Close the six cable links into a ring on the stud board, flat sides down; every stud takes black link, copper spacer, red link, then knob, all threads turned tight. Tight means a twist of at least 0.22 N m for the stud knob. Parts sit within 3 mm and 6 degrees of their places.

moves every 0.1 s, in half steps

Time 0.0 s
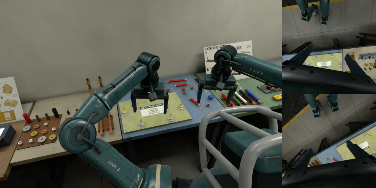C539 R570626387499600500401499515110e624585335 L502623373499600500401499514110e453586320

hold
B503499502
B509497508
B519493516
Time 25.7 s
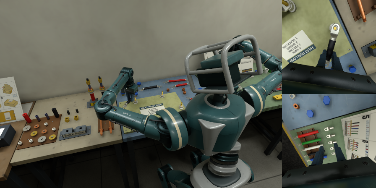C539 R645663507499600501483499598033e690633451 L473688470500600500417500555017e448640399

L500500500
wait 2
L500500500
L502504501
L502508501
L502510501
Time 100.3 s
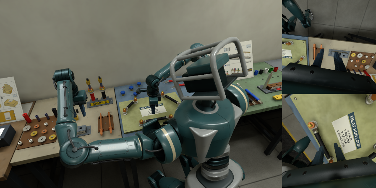C539 R511685439499600500503500600033e573607471 L419643393500600499400500491033e438621329

R621506557500552500500
R621508557500554500500
R621508557501554498500
R621506557501554498500e631496508
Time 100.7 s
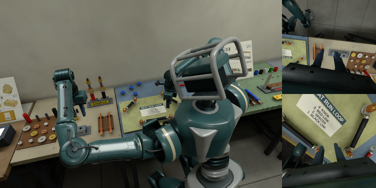C539 R537686451499600500541500591033e599603477 L419643393500600499400500491033e438621329

R621506557501552498500e638506500
R621506557500552500500e645520491
R621506557500552500500e652550487
R621506557501552498500e655592486
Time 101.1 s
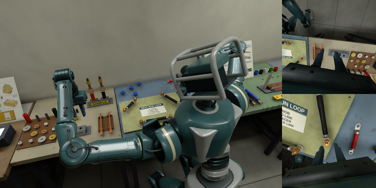C539 R562687463498600500572501569033e631608475 L419643393500600499400500491033e438621329

R619512557499546498500e645620475
R613516555499536498500e632618456
R593528545501524498500e592594452
R562546531e557566465
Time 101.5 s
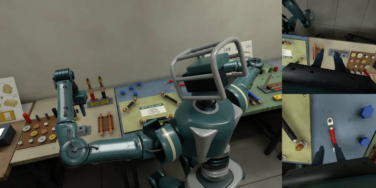C539 R584691473498600500586502551033e658632467 L419643393500600499400500491033e438621329

R534552519501504496500e524540484
R514542508e509524497
R503528503
R500518500
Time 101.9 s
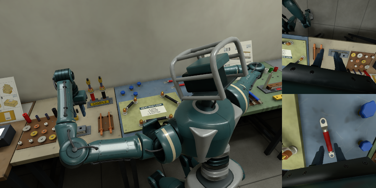C539 R586700475499600500587500550033e661638465 L419643393500600499400500491033e438621329

R499510502
R500506500
R500504500
hold
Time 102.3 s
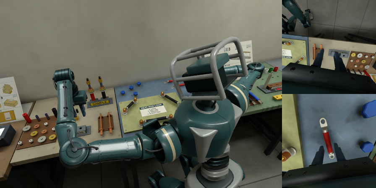C539 R586701475500600500587500550033e661638465 L419643393500600499400500491033e438621329

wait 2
R500502500
R500506500
R500508500
R500510500
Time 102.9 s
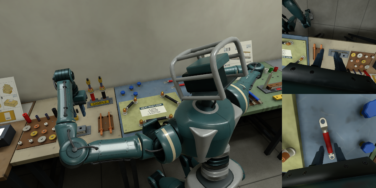C539 R586702475500600500587500550033e661638465 L419643393500600499400500491033e438621329

R500510500
R500510500
R500510500
R500510500
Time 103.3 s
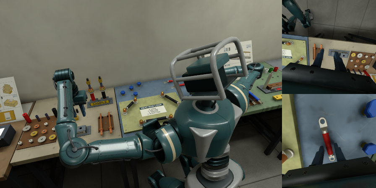C539 R586704475500600500587500550033e661639466 L419643393500600499400500491033e438621329

R500508500
R500508500
R500508500
hold
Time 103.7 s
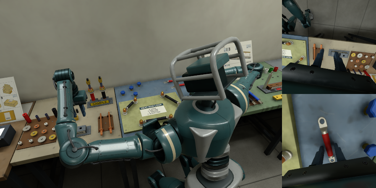C539 R586706475500600500587500550033e661639466 L419643393500600499400500491033e438621329

hold
hold
R500500500500500500476
hold
hold
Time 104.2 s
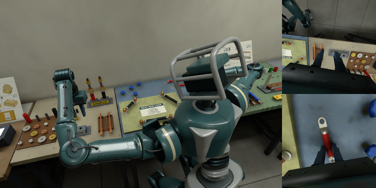C539 R586706475500600500587500550020e661639466 L419643393500600499400500491033e438621329

hold
hold
hold
R501488498
R499466496
